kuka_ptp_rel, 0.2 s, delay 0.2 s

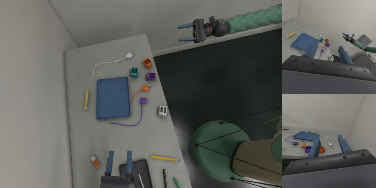R joints 21 60 -41 123 -20 -9 -125, 726 -221 223, 78 63 -1, 58 -72 38, 56. L joints -8 55 14 114 -54 53 -43, 651 438 286, 50 -86 -11, -79 -51 33, 66. Torso joints 742. Camera 567 371 907, 22 -26 -94, -85 -53 -5

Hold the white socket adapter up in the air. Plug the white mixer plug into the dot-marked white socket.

R: PTP_REL {A1 3.84, A2 -1.20, A3 -2.55, A4 -5.22, A5 -0.95, A6 10.62, A7 0.21}
L: PTP_REL {A1 0.33, A2 0.79, A3 -2.48, A4 1.61, A5 -2.66, A6 -1.83, A7 0.83}
